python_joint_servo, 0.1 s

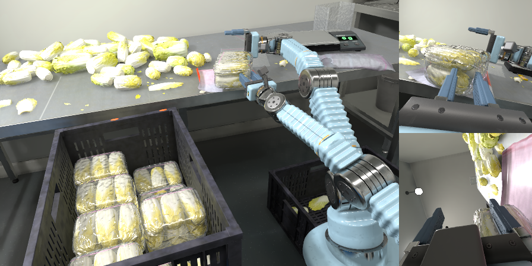R joints 109 29 15 40 88 83 1, 168 -852 948, 96 -27 4, 3 -3 -100, 94. L joints -77 85 19 23 108 5 51, 170 -653 885, 2 -99 11, -100 -2 0, 33. Torso joints 255. Camera 609 286 1284, -21 -83 -52, -95 29 -7
right.servo_j([1.911, 0.502, 0.253, 0.696, 1.531, 1.452, 0.011])
right.gripper.move(0.094)
left.servo_j([-1.346, 1.476, 0.331, 0.404, 1.882, 0.091, 0.889])
left.gripper.move(0.033)
torso.move(0.255)

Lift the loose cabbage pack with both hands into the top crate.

right.servo_j([1.922, 0.480, 0.257, 0.689, 1.533, 1.466, 0.057])
left.servo_j([-1.341, 1.431, 0.326, 0.449, 1.918, 0.095, 0.861])
left.gripper.move(0.032)
torso.move(0.252)
